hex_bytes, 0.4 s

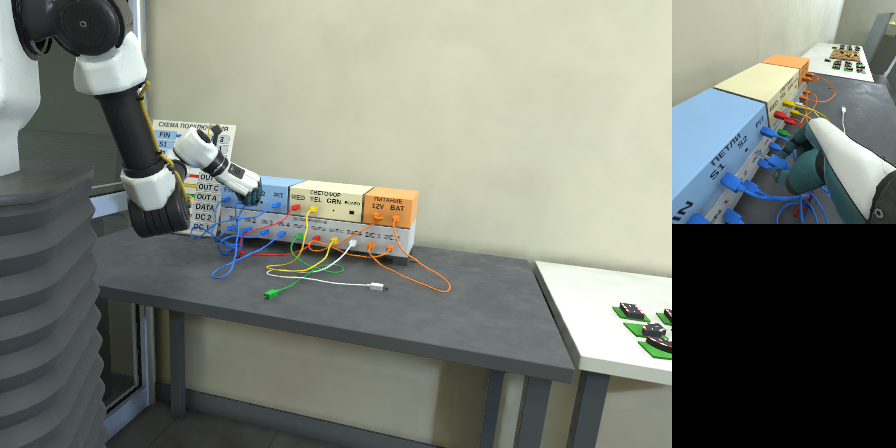R -217 242 1259, 8 81 58, 99 0 -14, 5, tips 16 32 124, 16 58 125, 7 45 63, -10 43 56, -22 42 51. Base. Camera 395, 1 23 97, 100 -6 0

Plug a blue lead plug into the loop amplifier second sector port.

81B80C84280D7FC7F0FFF7FD7E18137F4828817800800800800800800800800800800800800
